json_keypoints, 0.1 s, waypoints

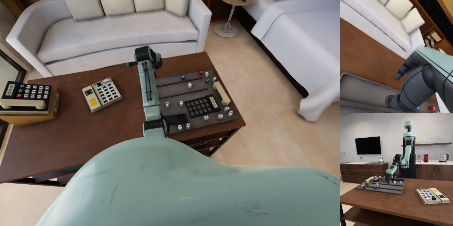R 754 -171 907, -3 -15 -99, 91 -41 4, 27, tips 19 24 149, 20 87 150, 8 52 90, -13 48 79. Base. Head -20 60. Camera 92 -23 1567, 46 -17 -87, -35 -94 0
{"arm": {"points": [757.2, -152.3, 1025.7, 732.4, -161.2, 906.3, 775.0, -180.2, 908.0], "thumb": [19.4, 23.9, 148.7], "index": [19.7, 87.0, 150.0], "middle": [8.1, 52.3, 89.7], "ring": [-13.4, 48.3, 79.3]}, "base": [0.0, 0.0, 0.000], "head": [-0.353, 1.055]}

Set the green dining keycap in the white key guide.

{"arm": {"points": [740.6, -207.7, 1024.9, 720.1, -222.8, 906.7, 745.3, -237.9, 907.9], "thumb": [19.9, 32.8, 147.1], "index": [20.2, 79.3, 148.4], "middle": [8.1, 52.0, 87.8], "ring": [-13.5, 48.3, 77.9]}, "base": [0.0, 0.0, 0.001], "head": [-0.348, 1.055]}
